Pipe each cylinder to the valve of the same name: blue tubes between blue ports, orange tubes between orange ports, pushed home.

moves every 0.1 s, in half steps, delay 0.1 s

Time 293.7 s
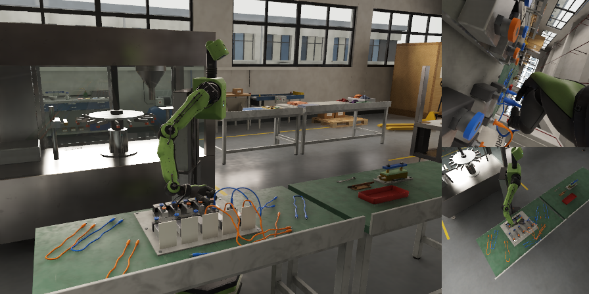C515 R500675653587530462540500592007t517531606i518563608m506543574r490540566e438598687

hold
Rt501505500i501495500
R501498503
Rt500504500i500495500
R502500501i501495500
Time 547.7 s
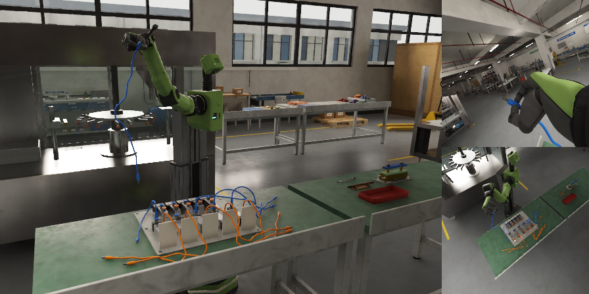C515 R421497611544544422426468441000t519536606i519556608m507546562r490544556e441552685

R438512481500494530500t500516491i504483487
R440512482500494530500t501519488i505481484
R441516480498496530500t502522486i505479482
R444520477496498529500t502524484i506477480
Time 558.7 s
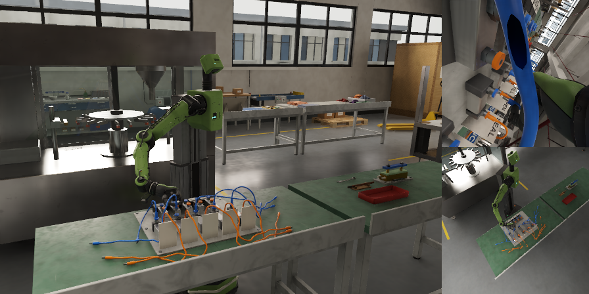C515 R455671631547520414587505549000t519535606i519556608m507545562r490543555e404615717

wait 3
R502502501497500501500
R502508501494500499500
R504512502491502500500
R504512502493504501500
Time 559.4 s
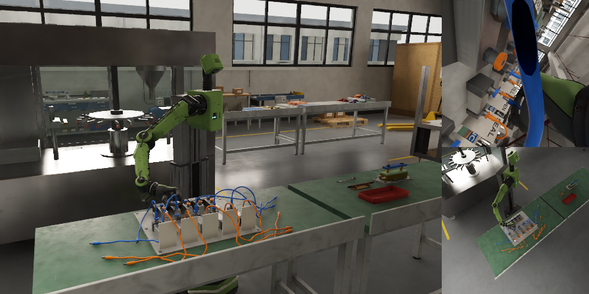C515 R456672631547517413587507549000t519535606i519556608m507545562r490543555e404617717

R501510503496504500500
R499510502498504499500
R500512500500504500500
R501512498502504501500
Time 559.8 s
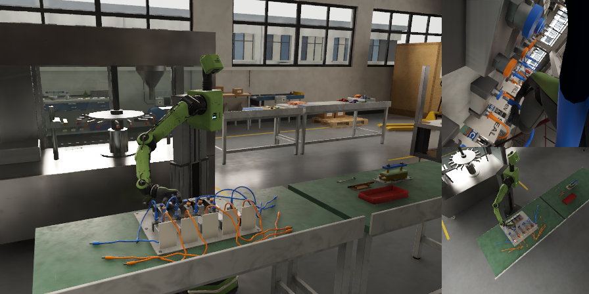C515 R456675631544515411589508545000t519535606i519556608m507545562r490543555e405619719

R501510498500504500500
R500510500500504500500
R499512502500506500500t501514493i503486490
R499514502500506500500t502518490i504482486
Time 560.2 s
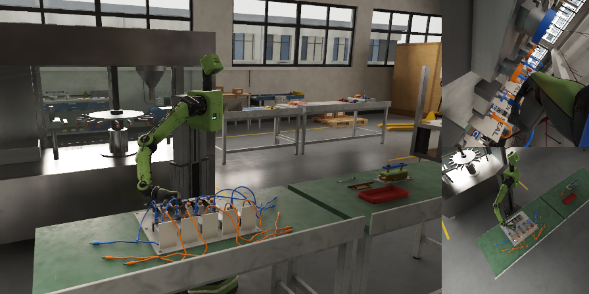C515 R456677631542515410590508543000t518535606i519556608m507545562r490543555e406621720

Rt503521487i505480483
R498508499t503523485i506478481
R498506499t503525483i506476479
Rt504526481i507475477
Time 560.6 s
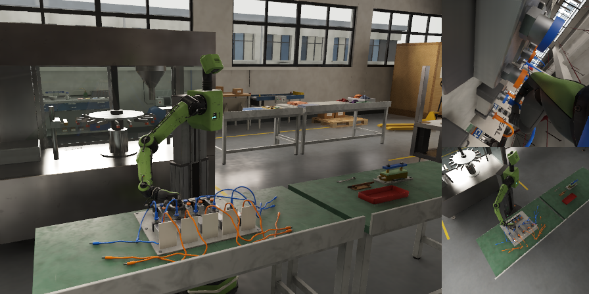C515 R456678631540515409591508541000t518536606i519556608m507545562r490543555e406622720

hold
hold
hold
R496510500500502500500
R494514499500504500500
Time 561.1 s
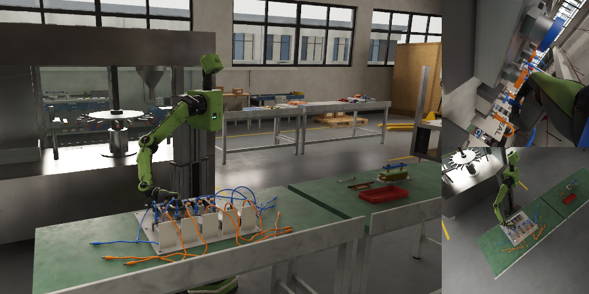C515 R456678631539515409591508541000t518536606i519556608m507545562r490543555e406622720

R494518499
R494522499502504501500
R492520499
Rt504526480i506475478
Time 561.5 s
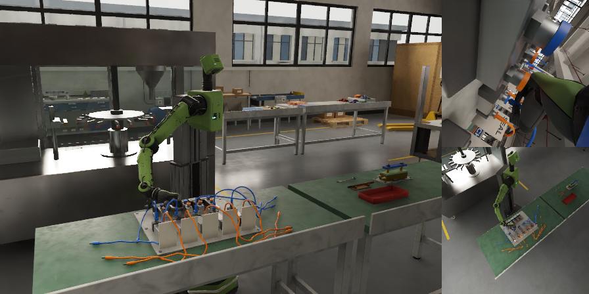C515 R455679631538515409592508539000t517537605i519556608m507545562r490543555e407624720

hold
hold
hold
R496508500502502501500
R496504498503502499500
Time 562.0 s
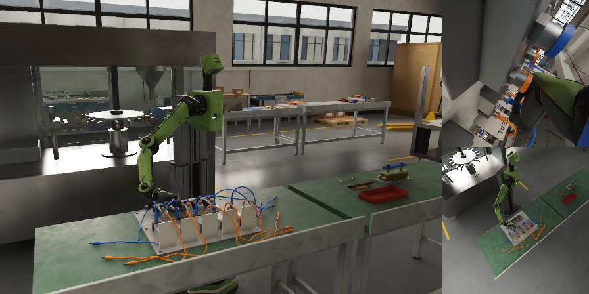C515 R455680630538515409592508539000t517537605i519556608m507545562r490543555e407623720

R499500497503500499500
R501498498
hold
hold
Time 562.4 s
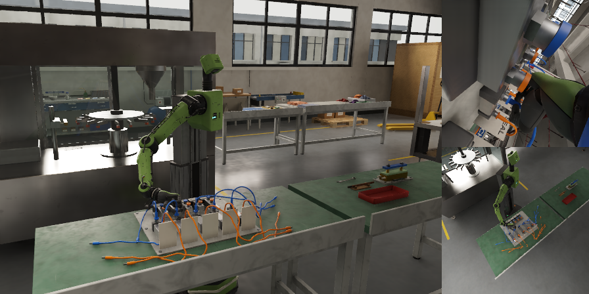C515 R455679630538517409592507539000t518537605i519556608m507545562r490543555e407623720

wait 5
Rt501514492i503485491
Rt499500500i500499500
Rt500499500i500501500
Rt500497500i500502500
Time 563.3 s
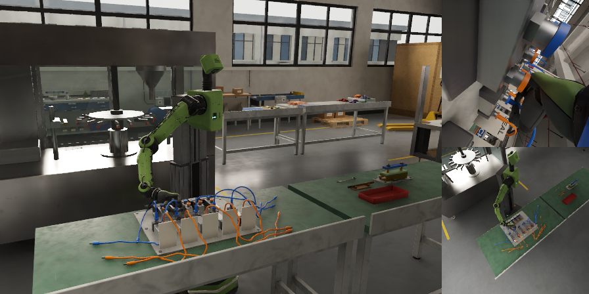C515 R455679631538516409592507539000t518536606i518557608m507545562r490543555e407623720

Rt500496500i500503500
Rt500493502i499507500m500499503r500499503
R500498500t500494501i499507500m500499507r500499505
Rt499497500m500498507r500499506
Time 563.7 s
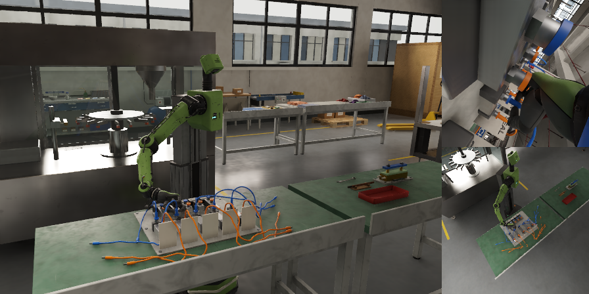C515 R455679630538517409592507539010t518529607i518564608m507544566r490542558e407623720

Ri500501500m500500506r500499505
Rm500500505r500499505
R497496507501494498500r500499504
R492490518501488498500
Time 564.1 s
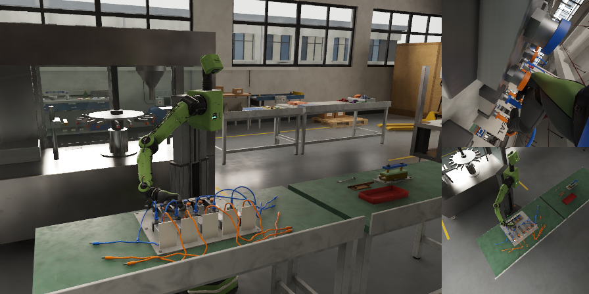C515 R455679630538517409592507540011t517529606i518566608m507543572r490541564e407623720

R488476527501478498500m500500501
R485460533500470500500
R486448531497466501500
R489438526497466501500
